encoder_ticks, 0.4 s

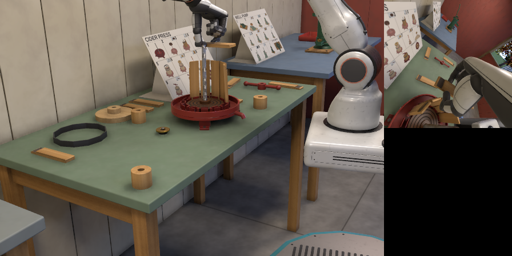R joints 11 26 77 -74 111 69, 589 -253 1006, -9 -2 -100, -41 -91 5, 16, tips 24 40 154, 24 92 156, 9 64 90, -15 60 80, -31 59 72. Torso joints 420. Base. Camera 92 1375 1302, 32 -89 -34, -95 -32 -3
2178,2339,2925,1204,3316,2831,16,24,40,154,24,92,156,9,64,90,-15,60,80,-31,59,72,420,0,0,2048

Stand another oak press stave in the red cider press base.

2082,2255,2969,1172,3421,2821,1,25,55,149,27,78,150,9,64,90,-15,61,80,-30,59,73,420,0,0,2048
